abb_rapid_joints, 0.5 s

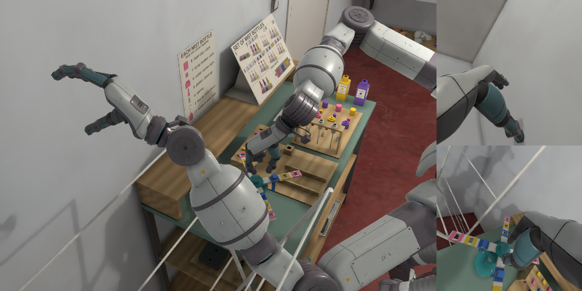R joints 134 10 -101 107 69 -62 72, 617 253 266, -1 0 -100, 83 56 -1, 15, tips 22 33 153, 23 83 154, 9 54 91. L joints 84 56 -10 88 8 -29 33, 864 668 702, 91 37 -18, -19 0 -98, 119, tips 21 14 152, 30 -130 154, 6 -130 154. Torso joints 439. Camera 232 1080 1158, 42 -63 -65, -85 -53 -4
T_ROB_R: MoveAbsJ [134.2,10.5,-101.0,107.2,69.0,-62.4,72.2], vmax, fine, tool0;
T_ROB_R: g_MoveTo 14.9;
T_ROB_R: Set_thumb [21.9,33.0,153.0];
T_ROB_R: Set_index [23.3,82.7,154.3];
T_ROB_R: Set_middle [8.8,54.0,91.1];
T_ROB_L: MoveAbsJ [83.8,56.3,-10.3,88.2,7.7,-28.7,33.3], vmax, fine, tool0;
T_ROB_L: g_MoveTo 119.0;
T_ROB_L: Set_thumb [21.4,13.5,151.9];
T_ROB_L: Set_index [29.9,-129.6,153.6];
T_ROB_L: Set_middle [5.8,-130.2,154.5];
Set_torso [438.6];

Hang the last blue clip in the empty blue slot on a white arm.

T_ROB_R: MoveAbsJ [132.7,21.8,-105.6,109.7,64.7,-63.9,77.1], vmax, fine, tool0;
T_ROB_R: g_MoveTo 15.0;
T_ROB_R: Set_thumb [21.6,33.4,153.0];
T_ROB_R: Set_index [23.2,82.6,154.3];
T_ROB_R: Set_middle [8.8,53.9,92.2];
T_ROB_L: MoveAbsJ [83.4,56.2,-10.1,88.2,7.5,-28.7,33.4], vmax, fine, tool0;
T_ROB_L: Set_index [30.0,-129.6,153.6];
T_ROB_L: Set_middle [5.8,-130.1,154.5];
Set_torso [440.5];
